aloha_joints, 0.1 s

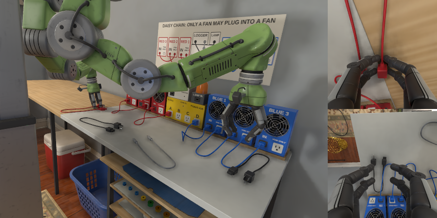R joints 44 -24 74 68 120 152 -16, 370 -455 154, 9 0 -100, 0 100 0, 36, tips 18 -26 146, 18 26 147, -18 26 147, -18 -26 146. L joints 42 -13 55 55 152 112 -4, 431 458 19, 17 -5 -98, 28 96 0, 5, tips 18 9 147, 18 -12 146, -18 -19 147, -18 20 147. Torso joints 755. Base. Camera -188 -612 344, 74 62 -26, 65 -75 9
[0.727, -0.220, 0.955, 0.967, 2.654, 1.957, -0.070, 0.04, 0.018, 0.009, 0.147, 0.018, -0.012, 0.146, -0.018, -0.019, 0.147, -0.018, 0.020, 0.147, 0.768, -0.413, 1.283, 1.192, 2.099, 2.653, -0.279, 0.28, 0.018, -0.026, 0.146, 0.018, 0.026, 0.147, -0.018, 0.026, 0.147, -0.018, -0.026, 0.146, 0.755, 0.000, 0.000, 0.000]

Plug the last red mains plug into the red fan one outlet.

[0.727, -0.220, 0.954, 0.967, 2.654, 1.956, -0.070, 0.00, 0.018, 0.004, 0.147, 0.018, -0.007, 0.146, -0.018, -0.018, 0.147, -0.018, 0.019, 0.147, 0.767, -0.413, 1.283, 1.192, 2.099, 2.653, -0.279, 0.28, 0.018, -0.026, 0.147, 0.018, 0.026, 0.147, -0.018, 0.026, 0.147, -0.018, -0.026, 0.146, 0.755, 0.000, 0.000, 0.000]
